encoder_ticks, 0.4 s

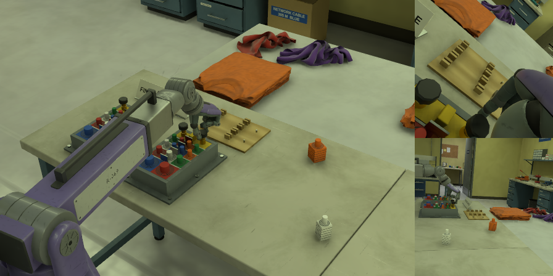R joints -31 91 93 -6 -56 12, 634 355 102, -2 0 -100, 93 37 -2, 9, tips 13 27 123, 17 67 123, 6 36 81, -8 30 75, -18 32 65. Torso joints 652. Base. Camera -58 -935 1115, 39 72 -58, 87 -50 -3
1691,3087,93,1975,1415,2179,9,13,27,123,17,67,123,6,36,81,-8,30,75,-18,32,65,652,0,0,2048

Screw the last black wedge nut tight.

1690,3087,94,1974,1414,2180,16,11,22,122,19,71,123,6,35,81,-8,30,75,-17,32,64,652,0,0,2048
